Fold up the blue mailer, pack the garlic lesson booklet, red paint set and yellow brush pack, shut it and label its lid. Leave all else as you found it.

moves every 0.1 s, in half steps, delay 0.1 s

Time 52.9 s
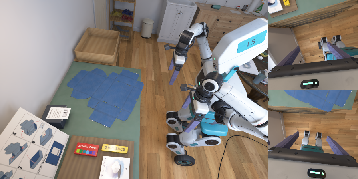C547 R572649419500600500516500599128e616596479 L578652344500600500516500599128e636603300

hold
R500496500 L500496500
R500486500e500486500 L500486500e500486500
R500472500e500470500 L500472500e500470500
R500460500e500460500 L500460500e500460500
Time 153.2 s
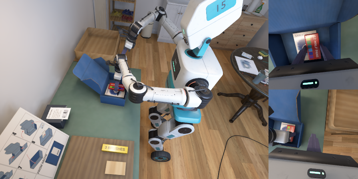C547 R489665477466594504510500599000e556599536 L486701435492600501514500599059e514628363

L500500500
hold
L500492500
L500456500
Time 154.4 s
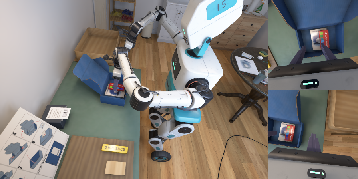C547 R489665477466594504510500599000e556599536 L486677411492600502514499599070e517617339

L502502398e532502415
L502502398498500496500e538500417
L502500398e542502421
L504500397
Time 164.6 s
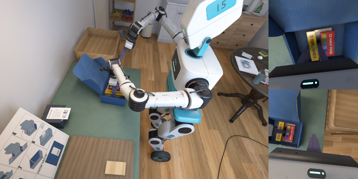C547 R489665477466594504510500599000e556599536 L484701418502600500514500599034e515628351

hold
L500500500
hold
R500500500500500500536 L500498502500500500512
hold
L500500500
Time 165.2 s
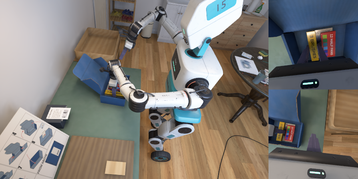C547 R489665477466594504510500599000e556599536 L484701418502600500514500599035e515628351

hold
hold
hold
L500492500
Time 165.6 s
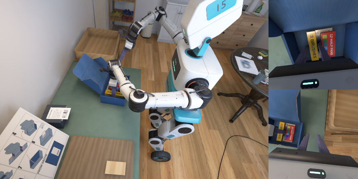C547 R489665477466594504510500599036e556599536 L484702418502600500514500599046e515628351

L500454500
L500410498
L501392492500502506500e505440486
R496498496 L501394486501504510500
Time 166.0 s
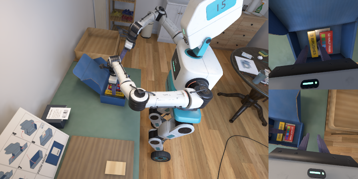C547 R489665477466594504510500599036e556599536 L484688418501600500514500599046e515620349

R470484476500502500500 L502406470504506520500
R442470454500504502500 L501418456506508530500
R429464443 L502428448507510534500
R427464443500502504500 L502436448507512534500
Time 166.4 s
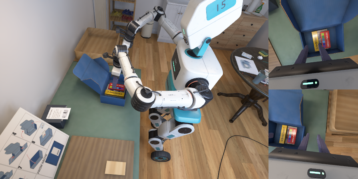C547 R481661470465594504512500599036e547596526 L484668410482598504519499598046e520611335

R428472447 L502440450507512534500
R428484451500502504500e461492431 L502442454506510532500
R437522469500502504500 L502464472504506520500
R451558488500502504500
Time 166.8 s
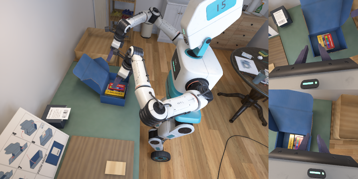C547 R465656459464593505513500599036e538596512 L484655400460591512527500596046e528609320

R466560501
R482536503
R494514500 L502500498
hold
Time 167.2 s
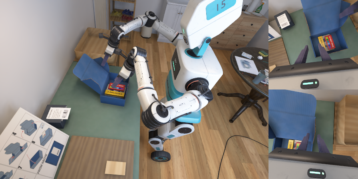C547 R460667459463593506514500599036e535601510 L484655400459590512528500596046e528609320

hold
hold
R500500500500500500464 L500500500500500500460
L500500500500500500460
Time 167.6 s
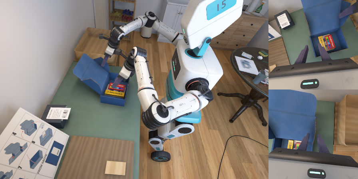C547 R459667459463593505514500599036e536601510 L485655400459591512528500596046e528609320

R500500500 L500500500500500500460
hold
hold
L500500500500500500471
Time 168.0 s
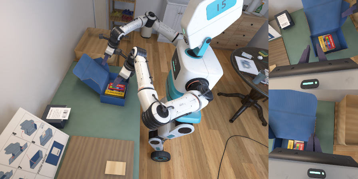C547 R459667459463593505514500599002e535601510 L485655400459591512528500596008e528609320

hold
hold
R502498500500500504500 L498496502
R508496499501500514500 L485474515503502510500
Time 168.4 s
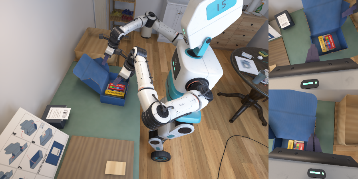C547 R460667459462592506514500599002e536601511 L484655400459591512528500596000e528609320

R516492499504500526500 L472448530508506519500
R522492498504500530500e522478526 L467438537508508523500e501478510
R526494498504500530500e522478522 L465436537508508525500
R526494496504500530500 L465436535510506525500
